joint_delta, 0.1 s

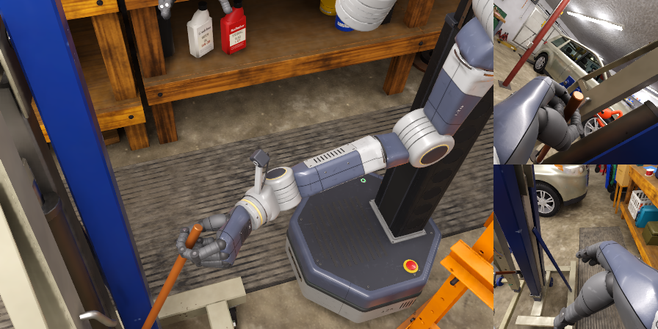R joints -55 81 75 114 -36 -97 -16, 510 -78 1152, 12 63 -76, 97 -25 -5, 96, tips 15 -12 123, 21 106 124, 4 106 125, -13 107 122, -28 104 102. L joints -13 14 16 65 53 34 19, 646 296 961, 99 -10 -6, -11 -95 -28, 0, tips 18 -44 107, 19 -53 109, 6 -45 61, -10 -43 56, -22 -42 51. Torso joints 646. Camera 639 697 1658, -18 -60 -78, -96 28 0

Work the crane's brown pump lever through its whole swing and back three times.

R500500501499500501500500 L441589611504682403209500t502482487i504517486m500501502r500500500l500500500
